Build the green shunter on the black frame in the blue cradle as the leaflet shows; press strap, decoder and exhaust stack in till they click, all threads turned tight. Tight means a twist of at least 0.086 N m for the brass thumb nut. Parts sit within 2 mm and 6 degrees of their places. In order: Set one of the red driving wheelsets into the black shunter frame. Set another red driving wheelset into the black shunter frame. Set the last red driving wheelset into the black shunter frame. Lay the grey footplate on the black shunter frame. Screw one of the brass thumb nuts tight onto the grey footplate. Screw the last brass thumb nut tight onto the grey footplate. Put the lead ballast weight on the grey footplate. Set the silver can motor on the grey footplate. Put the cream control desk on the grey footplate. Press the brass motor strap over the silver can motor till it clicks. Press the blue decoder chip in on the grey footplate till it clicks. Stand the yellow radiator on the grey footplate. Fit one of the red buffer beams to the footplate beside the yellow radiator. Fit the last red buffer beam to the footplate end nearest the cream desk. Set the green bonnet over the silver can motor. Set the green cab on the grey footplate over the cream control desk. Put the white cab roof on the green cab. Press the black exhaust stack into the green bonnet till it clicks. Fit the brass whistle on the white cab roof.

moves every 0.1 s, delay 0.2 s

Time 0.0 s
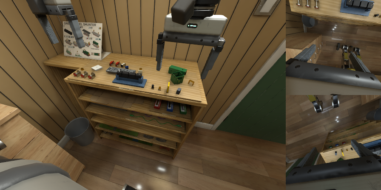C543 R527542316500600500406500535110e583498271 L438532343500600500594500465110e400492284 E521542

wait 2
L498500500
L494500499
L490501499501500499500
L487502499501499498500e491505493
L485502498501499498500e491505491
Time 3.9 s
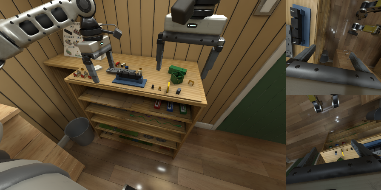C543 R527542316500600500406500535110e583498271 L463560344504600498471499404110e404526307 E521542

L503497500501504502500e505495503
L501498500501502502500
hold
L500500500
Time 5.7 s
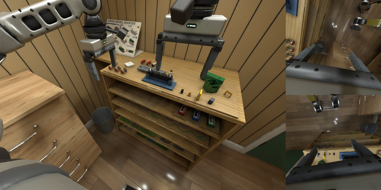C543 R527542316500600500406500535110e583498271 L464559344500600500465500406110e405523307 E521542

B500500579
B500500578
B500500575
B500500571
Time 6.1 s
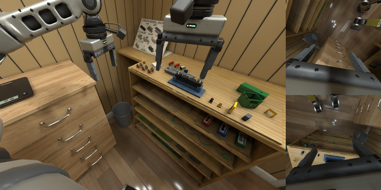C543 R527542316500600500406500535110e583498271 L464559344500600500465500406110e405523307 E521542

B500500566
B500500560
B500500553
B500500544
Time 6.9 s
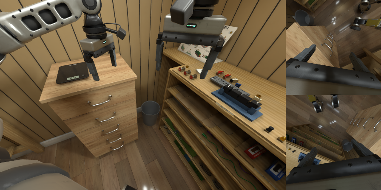C543 R527542316500600500406500535110e583498271 L464559344500600500465500406110e405523308 E521542

B507500500
B518500499
B529500499
B540500499
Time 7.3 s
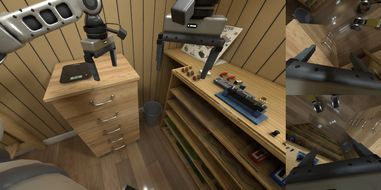C543 R527542316500600500406500535110e583498271 L465558345500600500465500406110e406524308 E521542

L500501501 B548500499
B555500499
B561500498
B564500498
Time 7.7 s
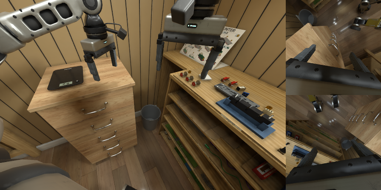C543 R527542316500600500406500535110e583498271 L464559344500600500465500406110e406523308 E521542

B565500498
B565500499
B563500499
B558500498
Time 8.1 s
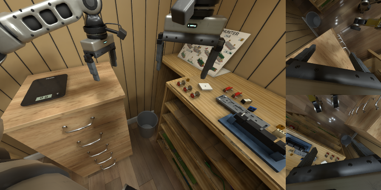C543 R527542316500600500406500535110e583498271 L464559344500600500465500406110e405523308 E521542

B552500498
B544500499
B535500499
B525500499
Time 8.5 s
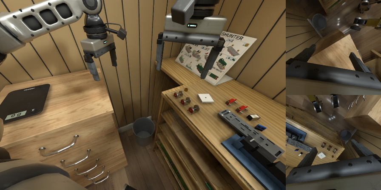C543 R527542316500600500406500535110e583498270 L464559344500600500465500406110e405523307 E521542

B515500500
B505500499
B500500492
B499500480
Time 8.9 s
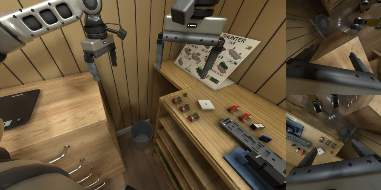C543 R527542316500600500406500535110e583498270 L464559344500600500465500406110e405523307 E521543

R501500500 L501500500 B500500468
L502500501 B500500458
R501500500 B500500449
R501500499 B500500440
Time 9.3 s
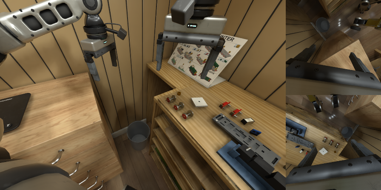C543 R527542316500600500406500535110e583498270 L465559344500600500465500406110e406523308 E521542

L501500500 B501500433
R501500500 B501500428
B500500425
B500500423
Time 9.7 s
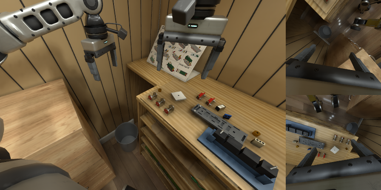C543 R528542316500600500406500535110e583498270 L465559345500600500465500406110e406523308 E521542

B500500423
L500500500500501500500 B500500425
B500500428
B500500434
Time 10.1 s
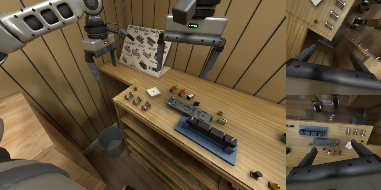C543 R528542316500600500406500535110e583498270 L465559345500600500464500407110e406523308 E521542

B500500441
B500500449
B500500458
R499500500 L499500500 B500500469
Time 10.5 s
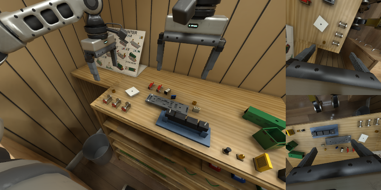C543 R528542316500600500406499535110e583498270 L465559345500600500464500407110e406523308 E521542

B500500480
hold
R499500500 L499500500500499499500
hold
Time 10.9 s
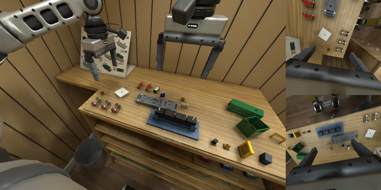C543 R528542316500600500406500535110e583498271 L465559345500600500464500407110e406523308 E521542

L499500500500500500500
hold
hold
hold
E493501
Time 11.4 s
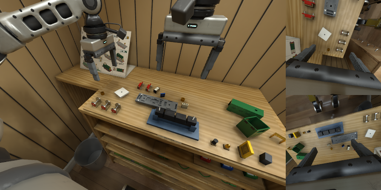C543 R527542316500600500406500535110e583498271 L464559345500600500465500406110e405524308 E521542

E472503
E444507
E425509
E426509
E448506
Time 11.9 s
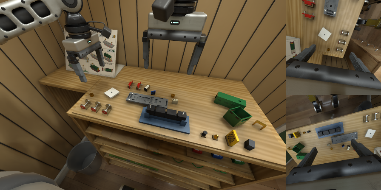C544 R511541319500600500401500517110e574497285 L443558336500600500483500402110e392523288 E510544

hold
hold
hold
hold
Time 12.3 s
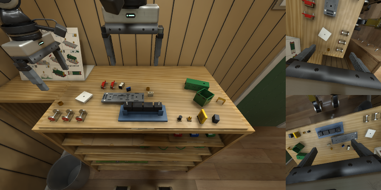C545 R495541319500600500400500499110e563497297 L425558324500600500500500400110e383523268 E500545

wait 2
L495501496500500500460
L490504491500500500460
L485518486500500500460
L481534484500500500475
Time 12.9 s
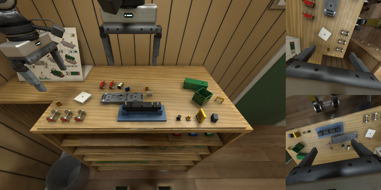C545 R494541319500600500400500499110e562497297 L424558322500600500501500400095e382523265 E500545

L479546482
L480550482
L482543484
L485533487500499500500
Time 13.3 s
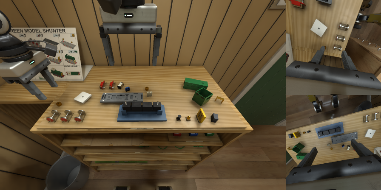C545 R494541319500600500400500499110e562497297 L416574315500600500501500400055e376530253 E500545

L490520491
L494509494
L497503498
hold
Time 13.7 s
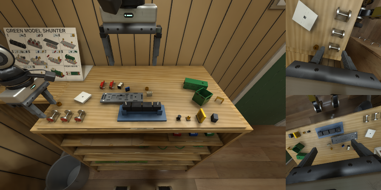C545 R494541319500600500400500499110e562497297 L410586310500600500502500400055e374533247 E500545

hold
hold
hold
L501504500
L501509500
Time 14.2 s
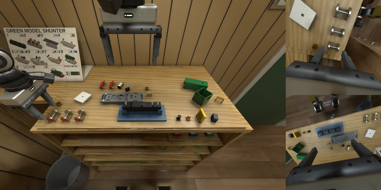C545 R494541319500600500400500499110e562497297 L410587310500600500502500400055e374533246 E500545

L501516500500501500500
L500520500
L500517500
L500511499
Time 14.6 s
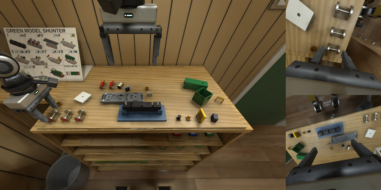C545 R494541319500600500400500499110e562497297 L410593310500600500501500400055e374534247 E500545

L500505500
hold
L500500500
hold
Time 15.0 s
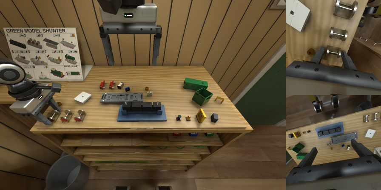C545 R494541319500600500400500499110e562497297 L410596309500600500501500400055e374534247 E500545

L500500500501500500480
hold
hold
hold
R501500500 L500499500500500500494
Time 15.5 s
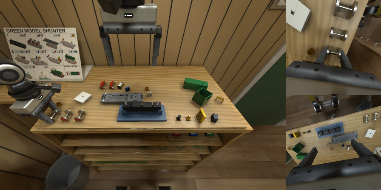C545 R494541319500600500400500499110e562497297 L410596309500600501501501400040e374534247 E500545

R507499502500501500500 L500493500
R516499504500503500500 L503485500
R531504507500511500500 L514476501
R543511510500520500500 L527469502e505492518
R551519512500528500500e524501498 L542468503e509489529
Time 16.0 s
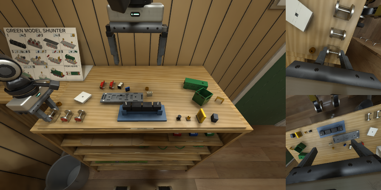C545 R502541321500600500400500506110e569497297 L413590310500600501501501400040e375533248 E500545

R554526511500534500500e544510489 L553471504499500500500
R554531511500538501500e546516488 L559477504
R553533512500540500500e541515487 L563483505
R551534512500541499500e535514486 L564488504
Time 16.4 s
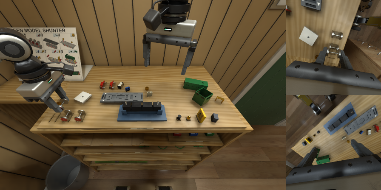C545 R524552326499600500415499553110e588502292 L434577311500600500501500400040e380528263 E500545

R550534511500541500500e532515485 L564491504500499499500
R551534511500540500500e530516485 L565494504
R551533511500537499500e526517486 L565497505
R549529511500530499500e522515486 L562499505
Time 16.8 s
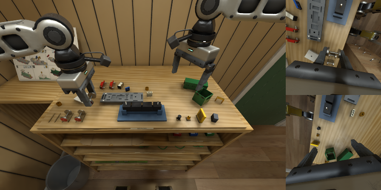C545 R547567332499600500462500592110e603508286 L462573313500600500502500400040e396524284 E500545

R544523510500523500500e518512487 L556501504
R533514507500514500500 L543502502
R520507505501506500500 L528503501
R509502503 L515502501
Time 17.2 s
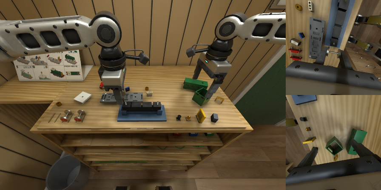C545 R565577336500600499497501600110e611514281 L486573315500600500502500400040e416522297 E500545

R502500500500500499500 L507501501
hold
hold
hold
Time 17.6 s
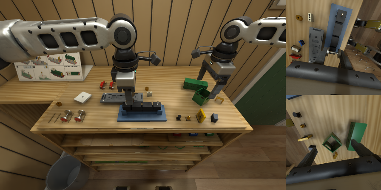C545 R568578337500600500499500600110e612515280 L490574316500600500502500400040e420523299 E500545

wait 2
L500505500
L500511500
L499516500500501500500
L499519500
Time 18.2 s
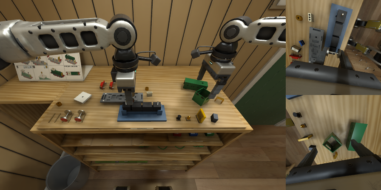C545 R568578337500600500499500600110e612515280 L490576316500600500502500400040e420524299 E500545

L500520500
L500519499
L500515499
L500511500
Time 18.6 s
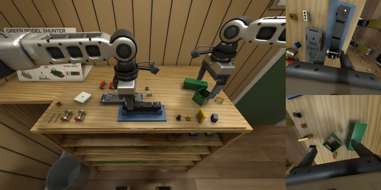C545 R568578337500600500498500600110e612515280 L490584316500600500501500400040e420528300 E500545

L500508500
L500506500
hold
L500501500
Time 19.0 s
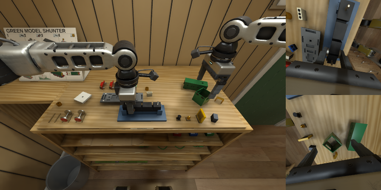C545 R568578337500600500498500600110e612515280 L490589316500600500501500400040e420530300 E500545

hold
hold
hold
L500501500500500500515
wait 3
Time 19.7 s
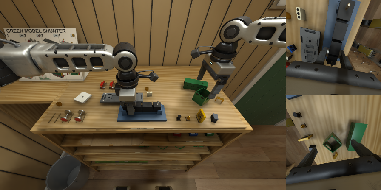C545 R568578337500600500498500600110e612515280 L490589316500600500501500400055e420531300 E500545

L500495500
L500488500
L499481500
L498478500
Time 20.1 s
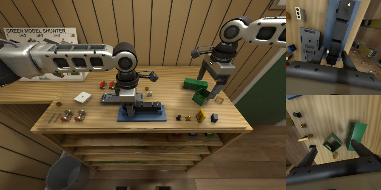C545 R568578337500600500498500600110e612515280 L490588316500600500501500400055e419530300 E500545

L488481499
L472488498e475492488
L455496497e460496479
L442502495
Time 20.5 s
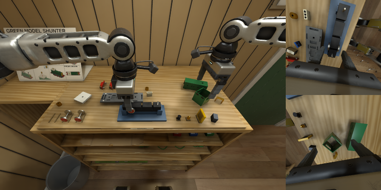C545 R568578337500600500498500600110e612515280 L486579315500600500501500400055e414526297 E500545

L436506495
L434508495
L434510495
L434510495e463505451
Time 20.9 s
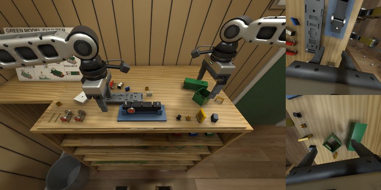C545 R568578337500600500498500600110e612514280 L461580313501600500501500400055e392528281 E500545

L438510495500499501500
L446509495
L459508496
L474505498
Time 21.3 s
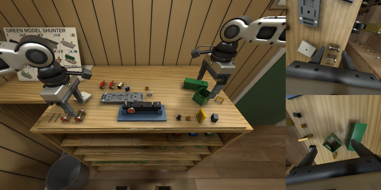C545 R568578337500600500498500600110e612514280 L433585310501600500501500400055e379531260 E500545

L487502500
hold
hold
hold
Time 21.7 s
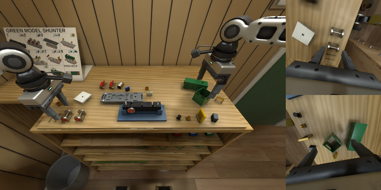C545 R568578337500600500499500600110e612514280 L423586310500600500501500400055e376532254 E500545

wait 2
L501504500
L501509500
L501516500499500500500
L501521500
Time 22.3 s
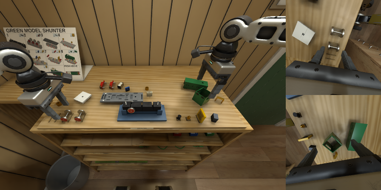C545 R568578337500600500498500600110e612514280 L424588310500600500501500400055e377532255 E500545

L500518500
L500511500
L500505500
hold
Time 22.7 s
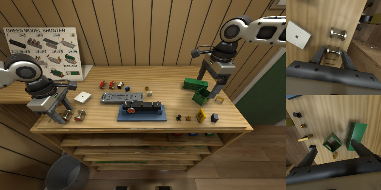C545 R568578337500600500498500600110e612514280 L424595310500600499501499400055e377534255 E500545

hold
hold
L500500500500500500480
hold
hold
